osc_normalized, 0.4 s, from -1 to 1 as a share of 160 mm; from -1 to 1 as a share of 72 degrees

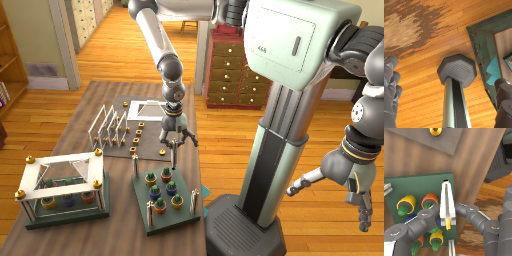R 431 -150 162, -3 2 -100, -94 35 4, 10, tips 0 -15 143, 23 84 143, 0 13 145, -23 79 144. L 448 383 377, -1 0 -100, 40 -92 0, 126, tips 0 76 145, 23 -74 147, 0 -74 147, -23 -74 147. Base. Camera 931 440 847, -56 -56 -61, -74 67 6

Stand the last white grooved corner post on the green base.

[-0.002, -0.002, -0.013, 0.000, 0.000, 0.000, 1.00, 0.000, 0.000, 0.000, 0.000, 0.000, 0.000, 0.000, 0.000, 0.000, 0.000, 0.000, 0.000, 0.000, 0.000, 0.000, 0.000, 0.000, 0.000, -1.00, 0.000, 0.000, 0.000, 0.000, 0.000, 0.000, 0.000, 0.000, 0.000, 0.000, 0.000, 0.000, 0.000, 0.000, 0.000]
